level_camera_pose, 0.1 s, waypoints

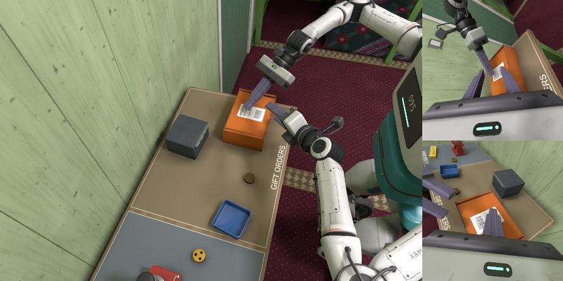R 95 740 679, -62 64 -45, -58 0 81, 0. L 170 692 604, -32 40 86, 54 82 -18, 49. Base. Camera 842, -4 81 59, 100 4 0
R524685420438564455442500581000 L542673401468540586554582482049 B500500500

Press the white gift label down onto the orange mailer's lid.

R526687419438564455441500581000 L541668397469540586554582481054
